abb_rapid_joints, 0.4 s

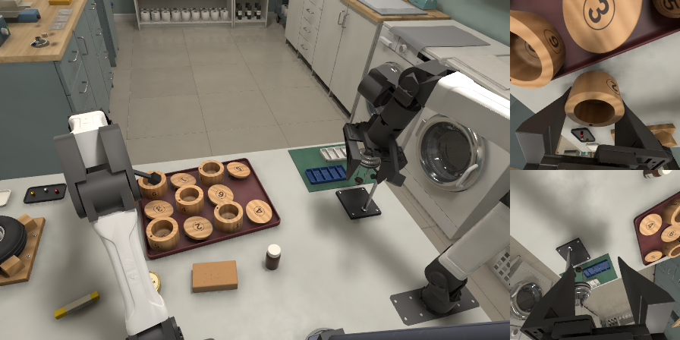R joints 21 -6 92 80 89 33, 288 -181 198, 21 10 -97, 18 97 14, 75. L joints -14 35 76 62 98 48, 472 391 38, 8 15 -98, -88 47 0, 74. Camera -159 224 690, 71 -22 -67, -24 -97 6
T_ROB_R: MoveAbsJ [21.5,-5.5,91.7,80.3,88.8,32.9], vmax, fine, tool0;
T_ROB_R: g_MoveTo 75.0;
T_ROB_L: MoveAbsJ [-13.8,35.5,75.9,62.2,97.6,47.8], vmax, fine, tool0;
T_ROB_L: g_MoveTo 74.2;

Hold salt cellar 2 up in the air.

T_ROB_R: MoveAbsJ [23.3,1.7,92.8,78.2,77.5,43.4], vmax, fine, tool0;
T_ROB_L: MoveAbsJ [-7.3,21.4,86.1,65.1,96.8,48.9], vmax, fine, tool0;
T_ROB_L: g_MoveTo 68.2;
